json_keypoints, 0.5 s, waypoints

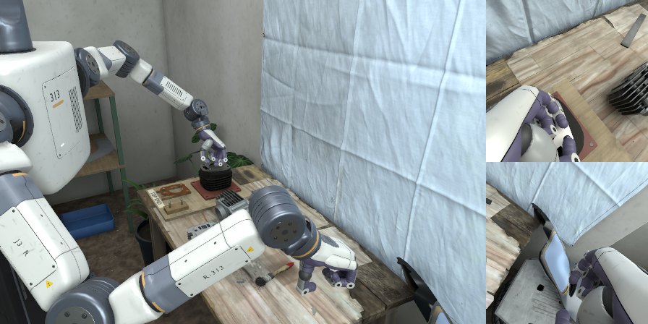R 648 -255 253, 4 1 -100, 92 40 5, 22, tips 16 21 107, 17 73 108, 6 44 74, -10 40 66, -22 39 60. L 386 525 123, -21 -60 -77, -93 -13 35, 6, tips 17 -32 106, 18 -62 108, 7 -43 74, -9 -40 66, -21 -39 60. Base. Camera 499 -807 764, 0 91 -42, 100 -1 0
{"right": {"points": [643.0, -256.5, 373.3, 629.0, -263.4, 252.5, 667.7, -246.5, 254.4], "thumb": [16.3, 20.8, 106.6], "index": [16.8, 72.6, 107.6], "middle": [6.5, 43.6, 74.3], "ring": [-10.1, 40.4, 65.7], "little": [-21.5, 39.3, 59.5]}, "left": {"points": [411.1, 597.3, 215.2, 374.3, 523.5, 127.1, 397.9, 527.0, 118.0], "thumb": [17.4, -32.1, 106.4], "index": [17.8, -62.2, 108.0], "middle": [6.7, -43.1, 74.0], "ring": [-9.5, -40.2, 65.6], "little": [-20.8, -39.3, 59.9]}, "base": [0.0, 0.0, 0.000]}

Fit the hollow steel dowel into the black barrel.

{"right": {"points": [643.1, -256.5, 373.3, 628.8, -263.5, 252.5, 667.9, -246.4, 254.4], "thumb": [16.3, 20.8, 106.5], "index": [16.8, 72.4, 107.6], "middle": [6.5, 43.6, 74.4], "ring": [-10.1, 40.4, 65.8], "little": [-21.3, 39.3, 59.6]}, "left": {"points": [387.0, 560.0, 234.7, 373.8, 517.8, 122.4, 393.8, 533.3, 117.2], "thumb": [17.4, -31.8, 106.8], "index": [17.7, -62.0, 108.0], "middle": [6.6, -43.1, 74.1], "little": [-20.6, -39.3, 60.1]}, "base": [0.0, 0.1, 0.000]}
